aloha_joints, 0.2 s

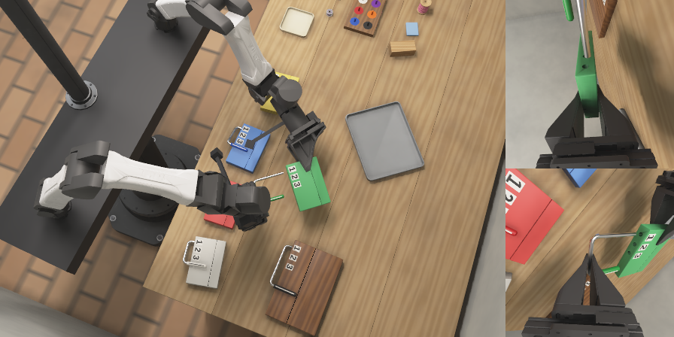R joints 19 35 81 38 80 67, 516 -70 102, 35 30 -89, 64 62 46, 5. L joints 17 47 108 -54 74 84, 600 41 98, 82 -54 -18, -12 15 -98, 20. Camera 698 -394 1372, -16 28 -95, 91 42 -3
[0.298, 0.816, 1.883, -0.938, 1.292, 1.462, 0.26, 0.332, 0.615, 1.414, 0.663, 1.404, 1.178, 0.06]

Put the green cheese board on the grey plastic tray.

[0.298, 0.816, 1.883, -0.938, 1.292, 1.462, 0.13, 0.338, 0.636, 1.369, 0.686, 1.406, 1.182, 0.00]
